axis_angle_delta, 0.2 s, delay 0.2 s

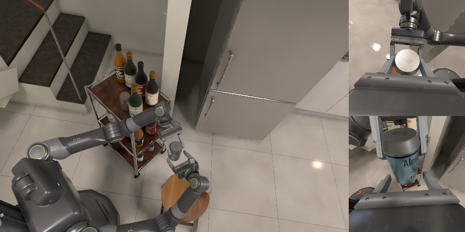R 632 -153 924, 13 87 -47, 99 -15 0, 88. L 632 -134 993, -10 -76 -64, -99 14 0, 65. Camera 257 -437 2060, 38 36 -85, 79 -61 10

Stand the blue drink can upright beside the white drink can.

right position: -0.3 -3.2 -4.6; rotation: -0.23 0.04 -0.97 7.7; gripper: 11.0
left position: -1.9 5.8 5.0; rotation: -0.43 0.03 0.90 8.4; gripper: 5.5
